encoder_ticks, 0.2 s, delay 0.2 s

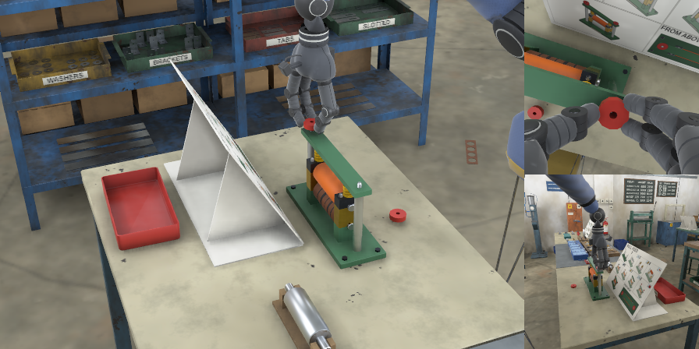R joints 150 41 -139 123 -65 32 -115, 622 -290 191, 1 0 -100, 9 -100 0, 23, tips 0 -24 176, 15 22 178, -15 22 177. Torso joints 517. Base. Camera 1438 1013 1034, -39 -75 -54, -87 49 -3
3755,2516,467,3449,1311,2414,744,23,0,-24,176,15,22,178,-15,22,177,517,0,0,2048

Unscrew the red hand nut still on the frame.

3773,2503,441,3453,1336,2420,253,9,0,6,162,15,2,170,-15,1,170,517,0,0,2048
